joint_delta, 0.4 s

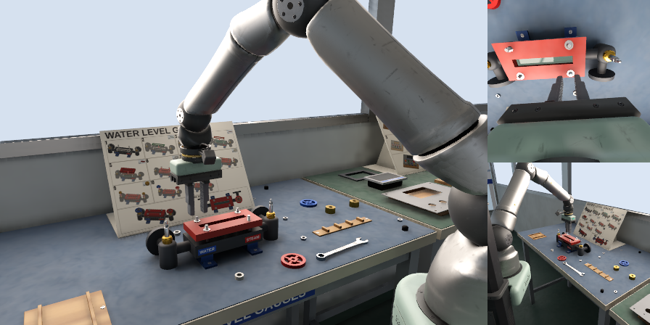R joints 14 39 -24 91 19 53 7, 527 -290 957, 1 -1 -100, 78 62 0, 22. Torso joints 544. Camera 321 472 1262, 12 -96 -24, -99 -12 0

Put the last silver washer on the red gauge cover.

R605467527467479477303496
